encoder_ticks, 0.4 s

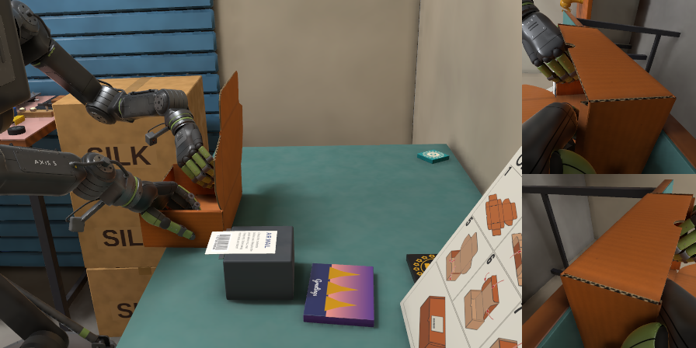R joints 67 51 -102 106 19 -23 -13, 515 -146 809, 75 -10 -65, 0 99 -16, 4, tips 11 34 124, 21 54 125, 3 53 125, -12 51 121, -27 53 109. L joints 27 31 -38 100 56 -51 -76, 520 89 820, 67 -5 -74, 10 99 2, 14, tips 16 -32 122, 21 -61 124, 4 -60 121, -12 -59 121, -27 -61 109. Torso joints 417. Base. Camera 759 -1042 1297, -10 92 -38, 99 9 -5
2815,2626,885,3255,2270,1784,1905,4,11,34,124,21,54,125,3,53,125,-12,51,121,-27,53,109,2350,2402,1614,3191,2682,1466,1187,14,16,-32,122,21,-61,124,4,-60,121,-12,-59,121,-27,-61,109,417,0,0,2048

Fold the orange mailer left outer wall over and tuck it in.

2793,2624,891,3241,2248,1793,1909,0,19,65,111,20,42,119,4,46,121,-12,48,119,-27,53,109,2333,2408,1611,3204,2661,1501,1165,12,15,-32,123,20,-57,123,4,-59,121,-12,-59,121,-27,-61,109,416,0,0,2048
